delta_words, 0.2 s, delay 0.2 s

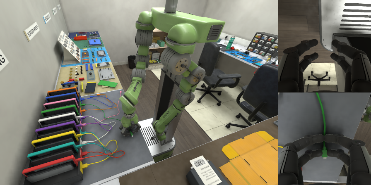R -28 666 439, 2 100 -3, 90 0 44, 0, tips 19 -7 130, 18 6 131, -18 12 129, -18 -13 130. L 246 1033 600, 25 96 9, -35 0 94, 30, tips 18 23 147, 18 -23 147, -18 -23 147, -18 23 147. Base. Camera 1495, 3 63 78, 100 -4 0

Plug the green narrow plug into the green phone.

R left 21 up 39 away 43 tipaway 4 cw 16 tipright 10t500517486i500473478m500476482r500526481 L right 0 open 1t500500499i500500500m500500500r500500501 B500500500
